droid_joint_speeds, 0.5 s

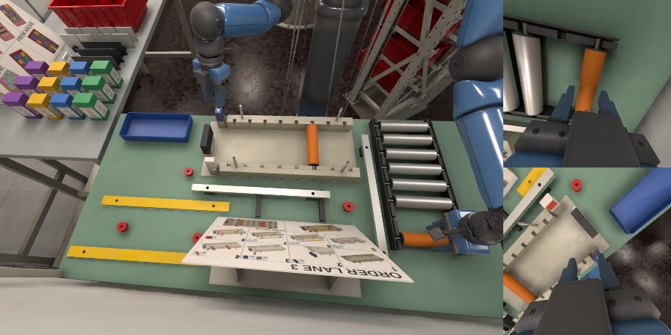R joints 20 -12 130 0 -105 0, 365 -320 186, 19 -7 -98, -34 -94 0, 40. L joints 17 33 48 0 -81 84, 588 376 56, 0 0 -100, 98 20 0, 47. Torso joints 830. Base. Camera 806 -41 730, -40 -17 -90, -27 96 -6

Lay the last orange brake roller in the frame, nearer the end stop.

[0.00, 0.00, 0.00, 0.00, 0.00, 0.00, 0.58, 0.00, 0.11, -0.38, 0.00, 0.28, 0.00, 0.50, 0.000, 0.000, 0.000, 0.000]
